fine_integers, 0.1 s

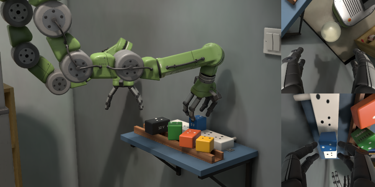R 616 -246 102, 2 36 -93, -100 -4 -4, 53, tips 18 -35 146, 18 34 147, -18 34 147, -18 -34 147. L 502 130 62, 0 0 -100, -80 60 0, 126, tips 18 74 147, 18 -74 147, -18 -74 147, -18 74 147. Base. Camera -418 -1612 614, 48 84 -25, 86 -50 -2
61588,-24551,10219,-20611,19564,3347,5272,1849,-3506,14623,1842,3366,14657,-1842,3361,14659,-1842,-3426,14653,50173,13026,6158,14084,-28060,-7,12610,1842,7400,14657,1842,-7408,14654,-1842,-7408,14653,-1842,7408,14654,0,0,0

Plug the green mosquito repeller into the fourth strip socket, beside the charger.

60878,-24535,11908,-19853,20473,1794,5987,1849,-3829,14619,1842,3778,14652,-1842,3779,14657,-1842,-3792,14651,50166,13028,6161,14081,-28054,-15,12610,1842,7402,14656,1842,-7410,14652,-1842,-7410,14652,-1842,7410,14652,13,0,0
